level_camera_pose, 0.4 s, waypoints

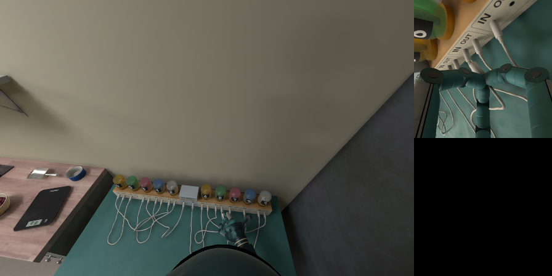R 97 840 261, -29 68 67, 14 72 -68, 0, tips 0 -4 134, 9 5 137, -9 5 137. Base. Head 17 43. Camera 912, 0 68 73, 100 0 0
R524710315471568567514572432000t500500500i500500500m500500500 B500500500 E500500

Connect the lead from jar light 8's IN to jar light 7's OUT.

R537714318488568573489572431020t500518484i473485469m527484469 E499500
